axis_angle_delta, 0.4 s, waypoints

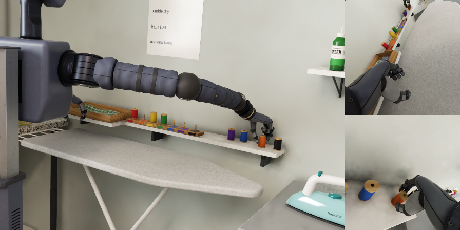R 582 -740 1007, 20 -19 -96, 71 -65 27, 31, tips 16 24 125, 23 70 126, 6 70 126, -10 40 66, -21 39 60. L 508 134 982, 5 -7 -100, -49 87 -9, 45, tips 15 -17 124, 21 -77 125, 4 -76 126, -13 -78 122, -28 -79 109. Base. Camera -1102 -988 1403, 92 35 -19, 37 -93 7

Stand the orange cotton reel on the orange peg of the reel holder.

right position: 0.0 0.0 0.0; gripper: 1.2; thumb: 0.0 0.5 -0.1; index: 0.0 -0.4 0.0; middle: 0.0 -0.4 -0.1; ring: 0.0 0.0 0.0; little: 0.1 0.0 0.0
left gripper: 4.5; thumb: 0.0 0.0 0.0; index: 0.0 0.0 0.0; middle: 0.0 0.0 0.0; ring: 0.0 0.0 0.0; little: 0.0 0.0 0.0
base: 0.0 0.0 0.0
